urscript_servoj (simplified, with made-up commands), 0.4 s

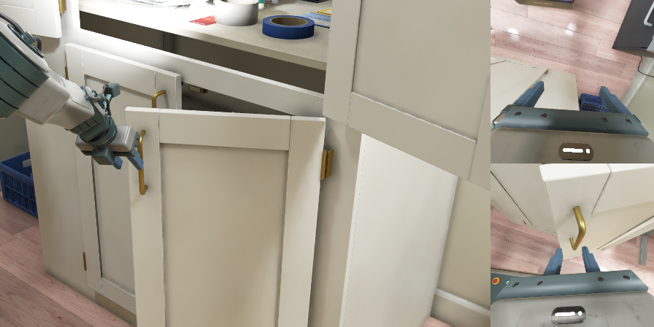R joints -43 65 118 15 -31 37, 381 -468 817, 63 3 -77, 21 -97 13, 38. L joints 21 0 76 0 -97 0, 599 239 737, 0 0 -100, 0 100 0, 110. Torso joints 798. Camera -563 -1242 1406, 79 42 -44, 48 -88 3
right: servoj([-0.7513, 1.1262, 2.0629, 0.2609, -0.5391, 0.6531])
right: rq_move(167)
left: servoj([0.3727, 0.0010, 1.3179, 0.0003, -1.6908, -0.0004])
left: rq_move(0)
set_torso([0.798])

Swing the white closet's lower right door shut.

right: servoj([-0.5997, 0.7137, 2.2522, -0.0143, -1.1164, 0.3152])
right: rq_move(74)
left: servoj([0.3741, 0.0010, 1.3154, 0.0003, -1.6900, -0.0005])
